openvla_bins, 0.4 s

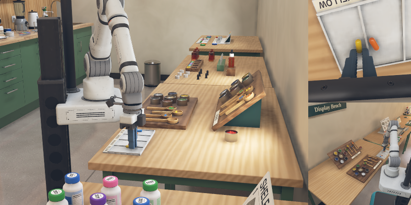R -76 149 1442, 0 97 26, 35 -24 91, 9. Base. Camera 541, -1 -97 -26

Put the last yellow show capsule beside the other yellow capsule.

143 87 145 124 101 106 16 128 128 128
